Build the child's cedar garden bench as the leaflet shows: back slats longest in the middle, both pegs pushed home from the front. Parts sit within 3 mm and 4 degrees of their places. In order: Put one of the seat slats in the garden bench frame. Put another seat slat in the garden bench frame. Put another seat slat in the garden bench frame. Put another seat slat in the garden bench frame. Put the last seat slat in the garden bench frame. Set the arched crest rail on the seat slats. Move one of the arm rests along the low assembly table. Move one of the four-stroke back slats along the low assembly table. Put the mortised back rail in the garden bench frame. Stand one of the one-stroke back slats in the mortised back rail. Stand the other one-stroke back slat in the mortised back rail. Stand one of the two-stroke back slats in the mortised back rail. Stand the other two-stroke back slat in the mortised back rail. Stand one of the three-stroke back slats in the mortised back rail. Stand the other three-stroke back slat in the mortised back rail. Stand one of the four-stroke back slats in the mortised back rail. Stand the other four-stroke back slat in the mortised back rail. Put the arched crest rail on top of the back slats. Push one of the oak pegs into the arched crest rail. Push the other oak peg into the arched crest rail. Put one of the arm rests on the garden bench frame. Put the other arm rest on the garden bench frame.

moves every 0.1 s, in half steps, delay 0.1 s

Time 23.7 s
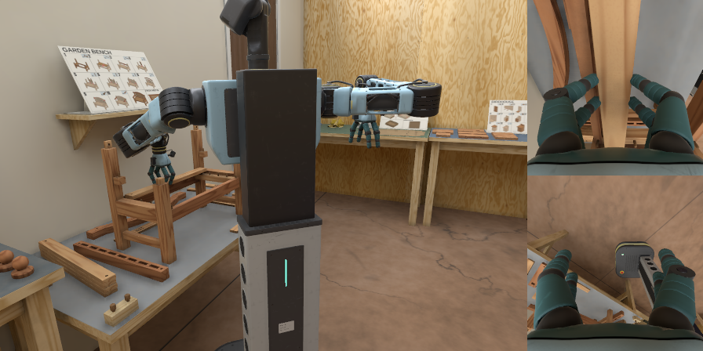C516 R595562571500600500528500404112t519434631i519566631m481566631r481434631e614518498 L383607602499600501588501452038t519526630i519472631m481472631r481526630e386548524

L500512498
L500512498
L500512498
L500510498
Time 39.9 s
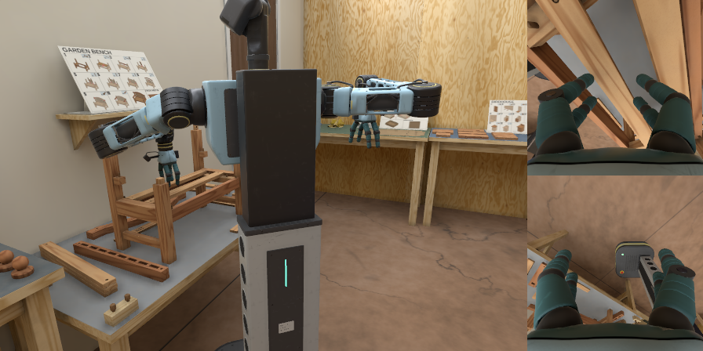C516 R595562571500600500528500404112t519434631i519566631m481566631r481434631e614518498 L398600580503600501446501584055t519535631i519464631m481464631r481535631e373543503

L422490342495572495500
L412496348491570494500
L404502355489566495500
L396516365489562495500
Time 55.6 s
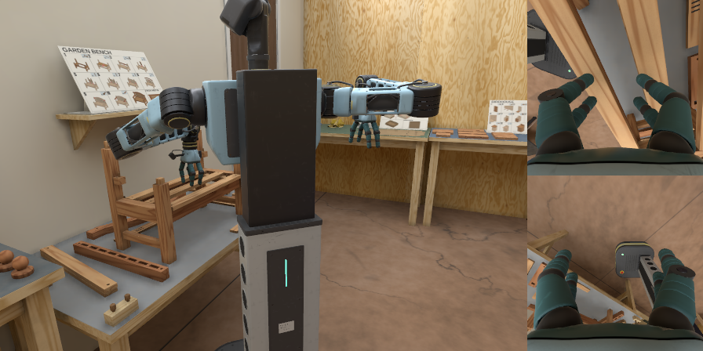C516 R595562571500600500528500404112t519434631i519566631m481566631r481434631e614518498 L417600578497600494440503580055t519536631i519464631m481464631r481536631e380548516

L362478380493570486500
L363486376493570488500
L365496374492568490500
L367508373494568492500
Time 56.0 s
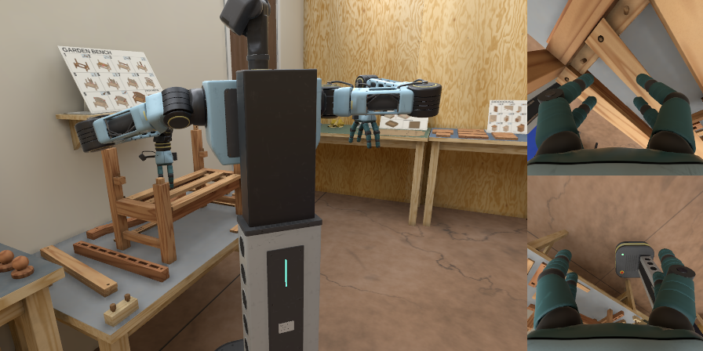C516 R595562571500600500528500404112t519434631i519566631m481566631r481434631e614518498 L396597560501600491474509596055t519536631i519464631m481464631r481536631e369536494

L372518372493566494500
L373528374495564497500
L375540376497562497500
L375556385500558498500
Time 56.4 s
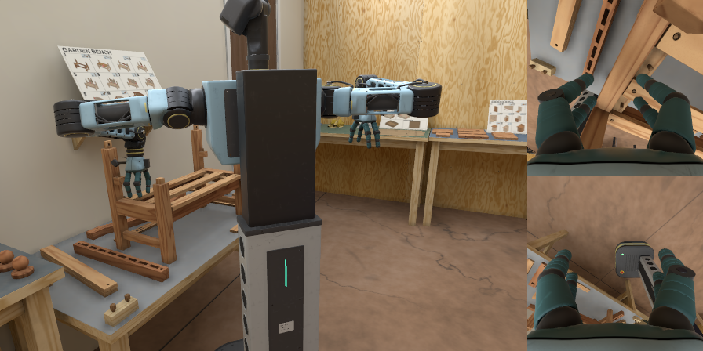C516 R595562571500600500528500404112t519434631i519566631m481566631r481434631e614518498 L376599541501599488510512599055t519536631i519464631m481464631r481536631e368522475

L373570391504552499500
L375584401509546498500
L377596412511542498500
L381610421513536499500
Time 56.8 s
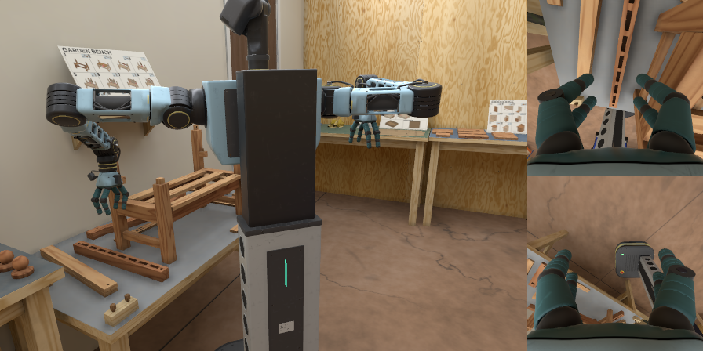C516 R595562571500600500528500404112t519434631i519566631m481566631r481434631e614518498 L357609524500599489538510592056t519535631i519464631m481464631r481536631e370514467

L389618431515532499500
L402620442514526501500
L420614455512520501500
L446600469510514502500
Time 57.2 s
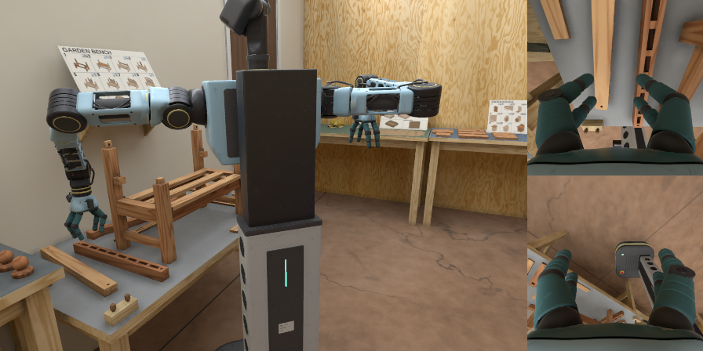C516 R594562571500600500528500404112t519434631i519566631m481566631r481434631e614518498 L339627514501600496554503584056t519535631i519464631m481464631r481536631e369519470

L468582480505510503500
L486554491
hold
L502512500
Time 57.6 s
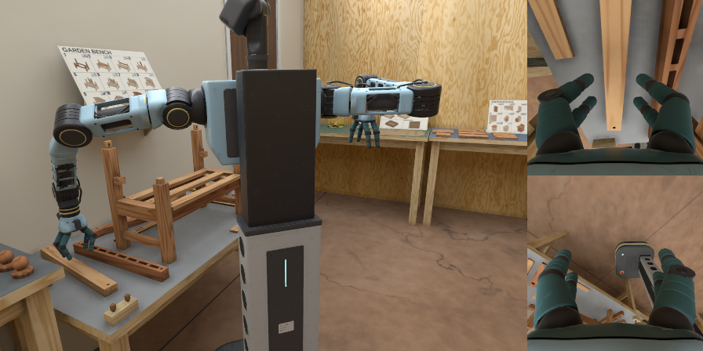C516 R594562571500600500528500404112t519434631i519566631m481566631r481434631e614518498 L332640509500600499559500581056t519535631i519464631m481464631r481536631e369529474

hold
hold
hold
hold
